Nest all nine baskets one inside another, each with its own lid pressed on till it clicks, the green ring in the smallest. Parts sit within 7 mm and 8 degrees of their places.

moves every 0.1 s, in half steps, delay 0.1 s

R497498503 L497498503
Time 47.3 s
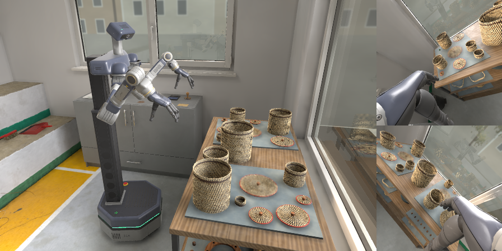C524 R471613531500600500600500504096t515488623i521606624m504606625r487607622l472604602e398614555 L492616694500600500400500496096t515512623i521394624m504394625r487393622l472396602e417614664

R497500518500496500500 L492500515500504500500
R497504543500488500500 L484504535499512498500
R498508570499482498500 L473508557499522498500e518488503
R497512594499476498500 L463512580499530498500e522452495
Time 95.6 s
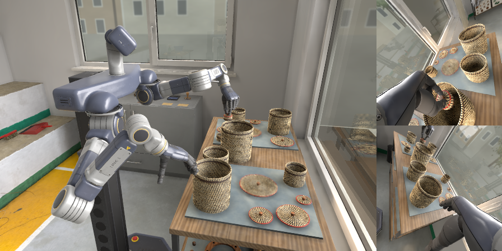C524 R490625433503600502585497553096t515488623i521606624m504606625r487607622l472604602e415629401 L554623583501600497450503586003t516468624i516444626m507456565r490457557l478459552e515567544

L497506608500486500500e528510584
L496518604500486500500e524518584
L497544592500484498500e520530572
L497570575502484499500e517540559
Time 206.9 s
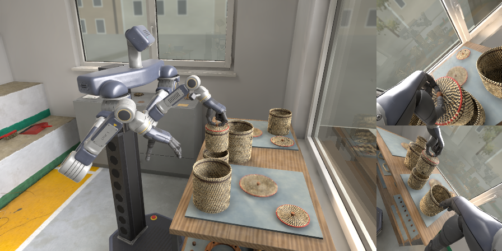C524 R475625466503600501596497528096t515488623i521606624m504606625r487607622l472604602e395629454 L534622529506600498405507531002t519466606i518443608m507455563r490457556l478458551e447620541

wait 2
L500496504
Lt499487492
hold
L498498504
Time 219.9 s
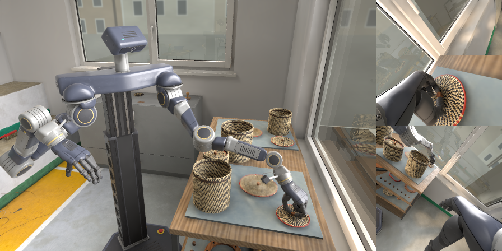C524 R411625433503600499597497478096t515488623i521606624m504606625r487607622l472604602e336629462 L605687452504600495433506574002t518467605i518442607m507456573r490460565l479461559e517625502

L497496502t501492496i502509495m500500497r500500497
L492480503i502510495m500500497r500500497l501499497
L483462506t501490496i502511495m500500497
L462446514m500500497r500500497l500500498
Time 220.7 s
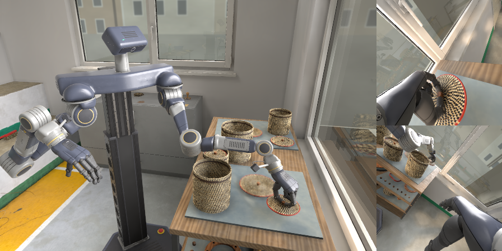C524 R411625433503600499597497478096t515488623i521606624m504606625r487607622l472604602e335629462 L591673456505600495433507574001t517466606i522443608m507456566r491460559l479460553e495627493

L427454526
L441462522i498511493m500499498r499499499l500499499
L458474516
L480486510
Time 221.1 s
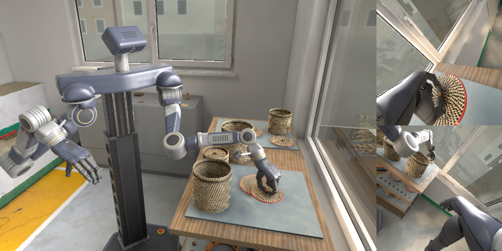C524 R411625433503600500597497478096t515488623i521606624m504606625r487607622l472604602e335629462 L577664461505600495433507574002t517466606i520443608m507456563r490459557l479459552e483628491

Lt502490495r500499499l500499499
hold
L499500503
hold
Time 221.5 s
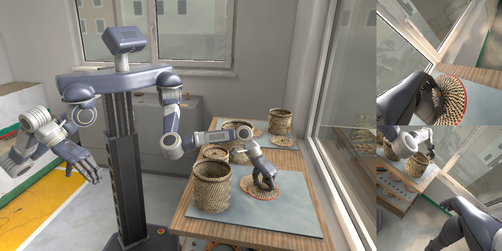C524 R411625433503600500597497478096t515488623i521606624m504606625r487607622l472604602e336629462 L575663462504600495433506574002t518466606i518443608m507455563r490458556l478458551e483628491

B496504500
B488512500
B480521500
B472528500
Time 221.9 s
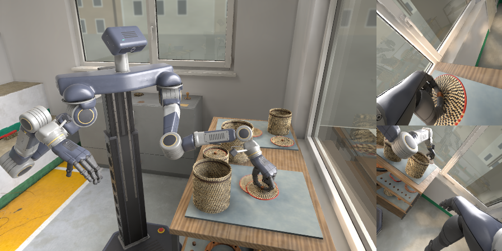C524 R412626436504600500597496478096t515488623i521606624m504606625r487607622l472604602e337629468 L576663465504600496433506574002t518466606i518443608m507455563r490458556l478458551e484628497

B466534500
B461539499
B457543499
B455546500
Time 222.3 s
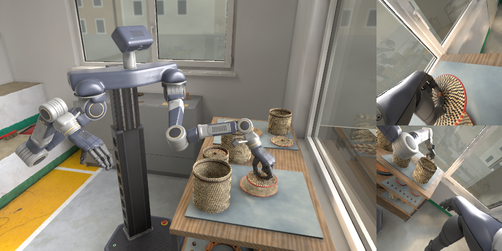C524 R417625459503600499597497478096t515488623i521606624m504606625r487607622l472604602e342629491 L581663488504600495433506574002t518466606i518443608m507455563r490458556l478458551e489628520

B455546500
B456545500
B458542500
B462538499
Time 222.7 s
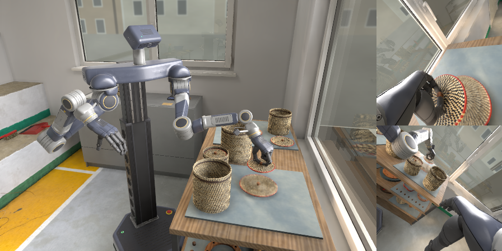C524 R424625487503600499597497478096t515488623i521606624m504606625r487607622l472604602e348629518 L587663515504600495433506574002t518466606i518443608m507455563r490458556l478458551e496628547

B467533499
B474526500
B482518500
B490510500
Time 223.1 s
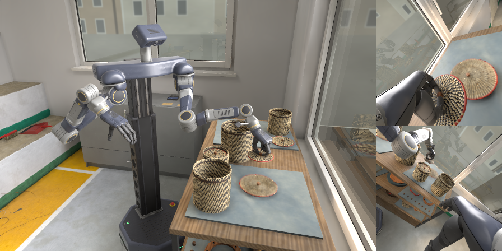C524 R428625506503600499597497477096t515488623i521606624m504606625r487607622l472604602e352629534 L592663534504600495433506574002t518466606i518443608m507455563r490458556l478458551e500628564

hold
hold
hold
hold
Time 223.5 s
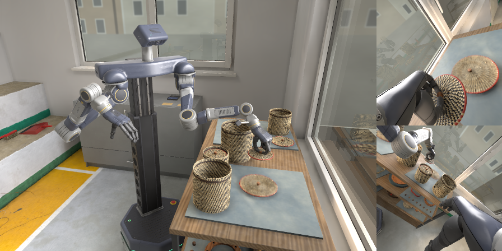C524 R428626506503600500597497477096t515488623i521606624m504606625r487607622l472604602e352629535 L592663534504600496433506574002t518466606i518443608m507455563r490458556l478458551e500628565

hold
hold
hold
hold
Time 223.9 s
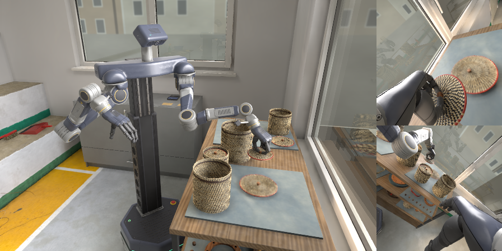C524 R428625507503600499597497477096t515488623i521606624m504606625r487607622l472604602e352629536 L592663535504600495433506574002t518466606i518443608m507455563r490458556l478458551e500628565

L480486498
L457470499
L432458497
L416454493e429494499
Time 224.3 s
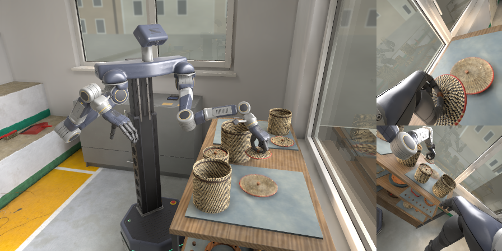C524 R428625507503600500597497477096t515488623i521606624m504606625r487607622l472604602e352629536 L586659534504600495433506574002t518466606i518443608m507455563r490458556l478458551e492628564

L408458492e422492504
L403462492e420496512
L401468493501498502500e418500520
L401476493e418502527
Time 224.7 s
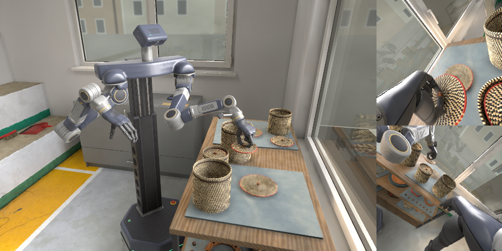C524 R428625507503600500597497477096t515488623i521606624m504606625r487607622l472604602e352629536 L565650532505600495433507574002t518466606i518443608m507455563r490458556l478458551e474627567

L400482491e421506535
L403486492e425506539
L421490495
L444494497
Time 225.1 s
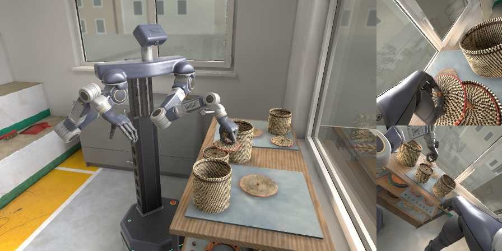C524 R428626507503600500597497477096t515488623i521606624m504606625r487607622l472604602e352629536 L543646530505600495432507573002t518466606i518443608m507455563r490458556l478458551e458629575

L471498499
hold
hold
hold
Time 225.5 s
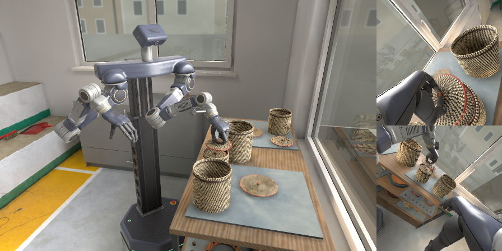C524 R428625507503600500597497477096t515488623i521606624m504606625r487607622l472604602e352629535 L538646529504600496432506573002t518466606i518443608m507455563r490458556l478458551e456629577

L499498503
hold
hold
hold
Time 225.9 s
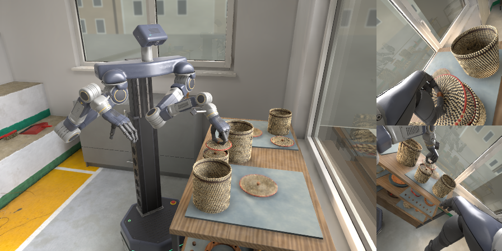C524 R428625507503600499597497477096t515488623i521606624m504606625r487607622l472604602e352629536 L538646529504600496432506573002t518466606i518443608m507455563r490458556l478458551e456629577

L492516503
L482534502
L483534503
L490524504
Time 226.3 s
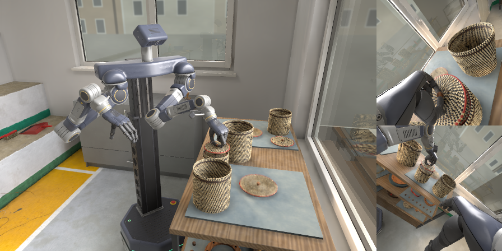C524 R428625507503600500597497477096t515488623i521606624m504606625r487607622l472604602e352629536 L535651529504600496433506574002t518466606i518443608m507455563r490458556l478458551e454633582

L495520503
L499520503
L499518503
L499516503
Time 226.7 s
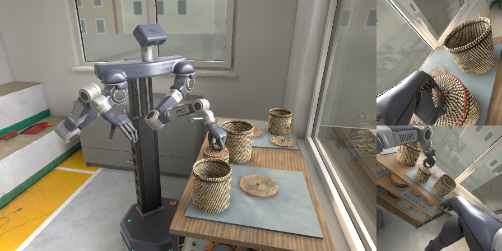C524 R428625507503600500597497477096t515488623i521606624m504606625r487607622l472604602e352629535 L535656529504600496432506573002t518466606i518443608m507455563r490458556l478458551e453636584

L499518503e497504507
L499524503
L501524502
hold
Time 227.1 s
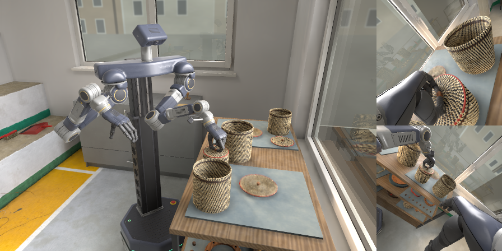C524 R427625507504600499597496477096t515488623i521606624m504606625r487607622l472604602e352629536 L535656529505600494432507573002t518466605i518442607m507455563r490458556l478458551e453636585

hold
L500514500t501487494i503515492r500499500
L501506502503498501500
L502488503501496502500t501486493
L503464505500494500500i503516491
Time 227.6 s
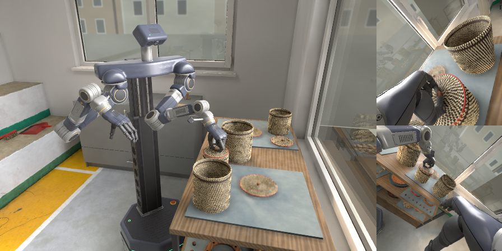C524 R428626507503600499597497477096t515488623i521606624m504606625r487607622l472604602e352629535 L535656529504600496432506573002t518466606i518442608m507455563r490457556l478458551e453635584

L506434510499494498500
L508416514500492500500e500450462
L512402519500490500500e505438455
L517396520500488500500e514438454
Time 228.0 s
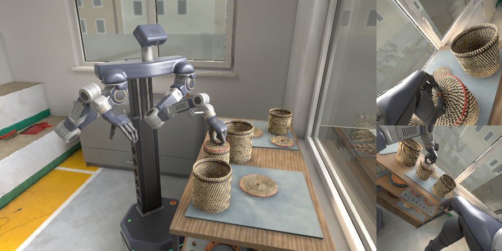C524 R428625507503600499597497477096t515488623i521606624m504606625r487607622l472604602e352629536 L536642531504600496428506569002t518466606i519443609m507455563r490457556l478458551e453626577

L522396524500488500500e519436455
L527398528500488500500e520430457
L531402535500488500500e527430460
L535408542500488500500e533432463
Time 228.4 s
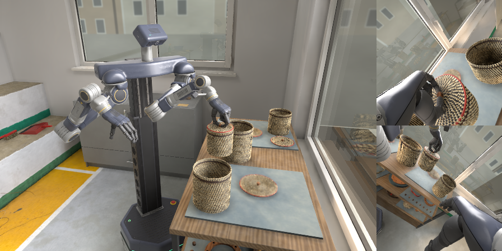C524 R428626507503600500597497477096t515488623i521606624m504606625r487607622l472604602e352629536 L541620536505600496422506562002t518466606i519443609m507455563r490457556l478458551e458611568

L542418549500488500500
L549428557500488500500
L556440564500488500500
L562454570500488500500
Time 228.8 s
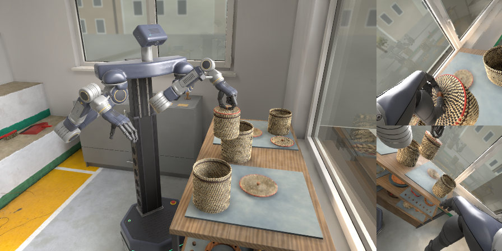C524 R428625507503600499597497477096t515488623i521606624m504606625r487607622l472604602e352629536 L551603547506600497416506554002t518466606i519443609m507455563r490457556l478458551e469598561

L567468574500488500500t502485491e561452481
L569478577500488500500
L570486579500488500500
L571492581500488500500
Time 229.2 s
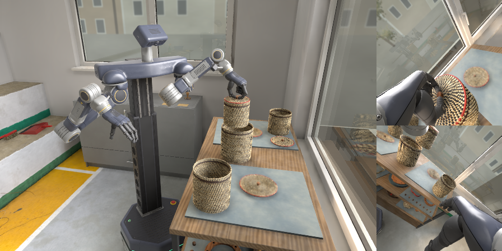C524 R428625507503600499597497477096t515488623i521606624m504606625r487607622l472604602e352629535 L566597563505600497412506546002t518466606i519443609m507455563r490457556l478458551e484589557

L574496581500488500500e581468497
L574498581500488500500e582466503
L572498582500488500500e585472508
L572498582499486498500e584476514
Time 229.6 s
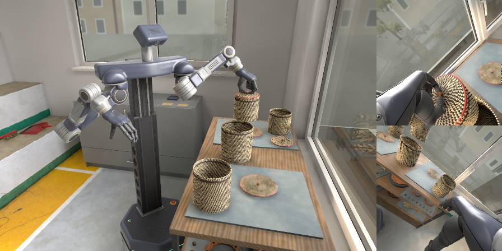C524 R428625507503600500597497477096t515488623i521606624m504606625r487607622l472604602e352629536 L582597580505600498408506538002t518466606i519443609m507455563r490457556l478458551e503581558

L571500581499486498500e583480519
L571500581500488500500e584482525
L571504581500488500500e583484531
L571504581499488498500e582488536
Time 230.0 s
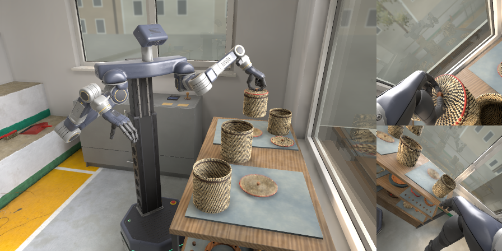C524 R428625507503600499597497477096t515488623i521606624m504606625r487607622l472604602e352629536 L598598597505600498404505529002t518466606i519443609m507455563r490457556l478458551e522577563

L571508581499488498500e579494540
L571510581499488498500e575496545
L571512581502488499500e570500548
L570514579502488499500e568504552
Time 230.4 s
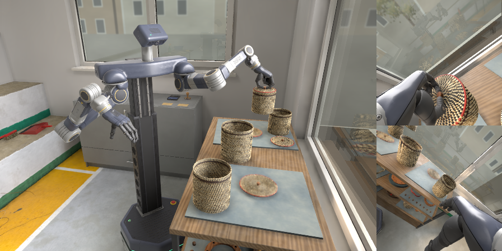C524 R428625507503600499597497477096t515488623i521606624m504606625r487607622l472604602e352629536 L614600614505600498402506520002t518466606i519443609m507455563r490457556l478458551e539576574

L569514577499486498500t503485491e562504554
L569516577499486498500e560508559
L567516578499488498500e559514565
L569518577501488497500e554512568
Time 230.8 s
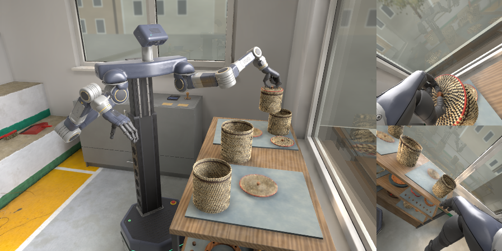C524 R428625507503600499597497477096t515488623i521606624m504606625r487607622l472604602e352629536 L630604631505600499401505511002t518466606i519443609m507455563r490457556l478458551e553577588

L569518577501488497500e546508570
L567516574499488498500
L561514568500488500500
L554512561502490499500
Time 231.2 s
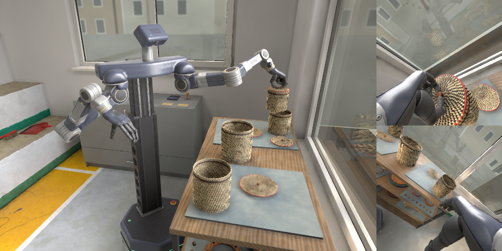C524 R428625507503600499597497477096t515488623i521606624m504606625r487607622l472604602e352629536 L645609648505600499400505502002t519466606i519443609m507455563r490457556l478458551e563579605

L542508549501492497500
L532506537501492497500
L518502522
L509498511499498498500
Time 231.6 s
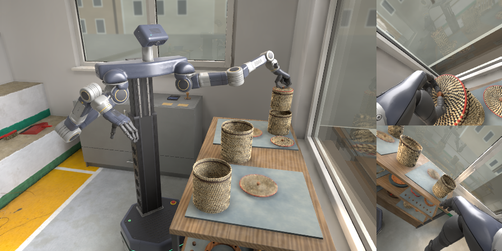C524 R428625507503600499597497477096t515488623i521606624m504606625r487607622l472604602e352629536 L655612658505600500400505496002t519466606i519443609m507455563r490457556l478458551e567581616

L502496503
hold
L496494500
hold
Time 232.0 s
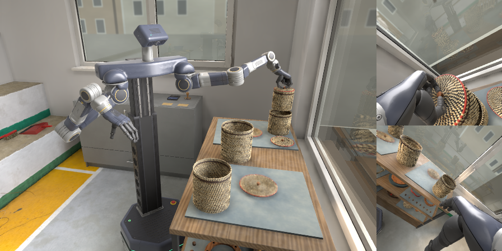C524 R428625507503600499597497477096t515488623i521606624m504606625r487607622l472604602e352629536 L656612659506600500400506496002t519466606i519443609m507455563r490457556l478458551e567582617

hold
hold
hold
L493494500
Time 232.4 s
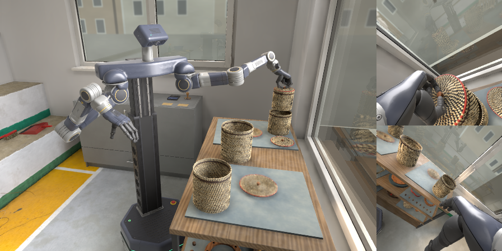C524 R428625507503600499597497477096t515488623i521606624m504606625r487607622l472604602e352629536 L656612659506600500400506496002t519466606i519443609m507455563r490457556l478458551e567582617

L492492498
hold
L496494500
hold
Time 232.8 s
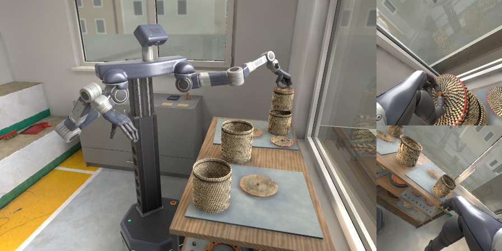C524 R428625507503600499597497477096t515488623i521606624m504606625r487607622l472604602e352629536 L655612659506600500400506496002t519466606i519443609m507455563r490457556l478458551e567581616

hold
hold
L497506502e497500495
L498518504502500499500e497506492
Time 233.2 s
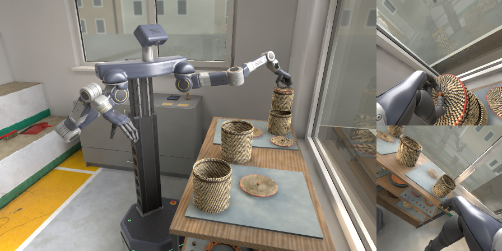C524 R428625507503600499597497477096t515488623i521606624m504606625r487607622l472604602e352629536 L655612659506600500400506496002t519466606i519443609m507455563r490457556l478458551e567581616

L498522504
L497522502
L497522502
L497518499
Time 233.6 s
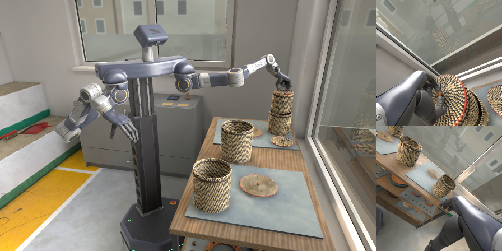C524 R428625507503600499597497477096t515488623i521606624m504606625r487607622l472604602e352629535 L655618660506600501400506496002t519466606i519443609m507455563r490457556l478458551e567584615

L497508499
Li502514491
hold
hold
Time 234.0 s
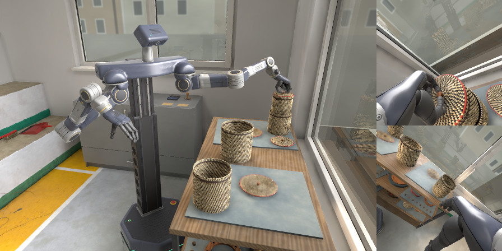C524 R428625507503600499597497477096t515488623i521606624m504606625r487607622l472604602e352629535 L656621659506600501400506496002t519466606i519443609m507455563r490457556l478458551e567585615

hold
hold
L496518500
L496544500
